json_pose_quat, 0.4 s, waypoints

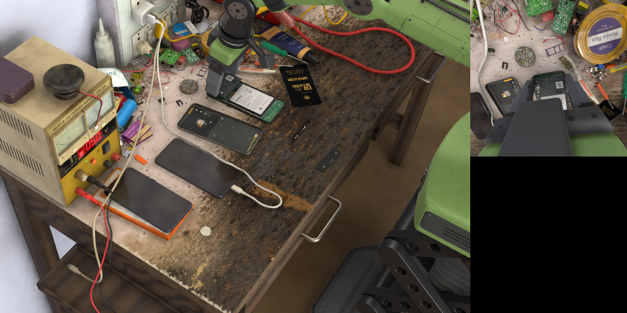R 600 39 790, 18 1 -98, 5 -100 -1, 66. Camera 51 882 1759, 33 -54 -77, -83 -56 4
{"arm": {"position": [0.600, 0.039, 0.790], "rotation": [0.005, -0.996, -0.025, -0.088], "gripper": 0.066}}

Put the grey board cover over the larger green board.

{"arm": {"position": [0.602, 0.039, 0.787], "rotation": [0.004, -0.996, -0.021, -0.088], "gripper": 0.061}}
